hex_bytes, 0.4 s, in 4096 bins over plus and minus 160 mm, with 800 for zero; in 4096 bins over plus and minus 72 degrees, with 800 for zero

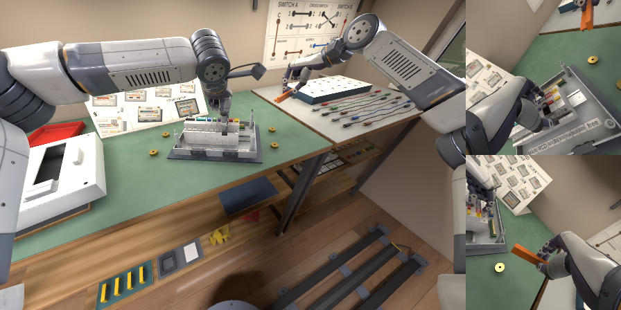R 200 194 566, -17 97 18, -69 -24 69, 6, tips 14 36 124, 24 56 126, 6 58 125, -10 43 56, -22 42 51. L -24 254 458, 0 100 -1, -7 -1 -100, 37, tips 15 -11 125, 15 -82 126, 6 -44 75, -10 -40 66, -21 -39 60. Base. Head -2 41. Camera 336, 0 66 75, 100 0 0

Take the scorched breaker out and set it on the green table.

800800800800800800FFF8008008008008008008008008008008008008008008007F880782D800800800AC68007D6800801835800800800800800800800800800800800800800800800
